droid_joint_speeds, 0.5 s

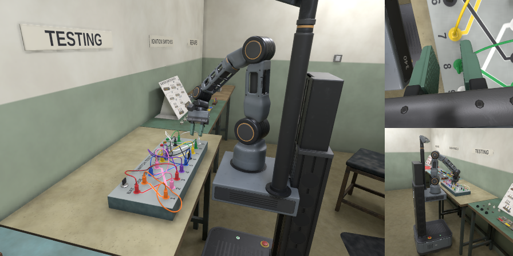R joints 24 -5 140 30 63 -135, 308 -20 141, -1 50 -87, 100 4 1, 29. Torso joints 434. Base. Camera 35 958 532, 27 -90 -34, -96 -29 2

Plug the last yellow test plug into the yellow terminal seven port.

[0.14, -0.29, -0.03, -0.11, 0.34, 0.06, 0.69, 0.000, 0.000, 0.000, 0.000]
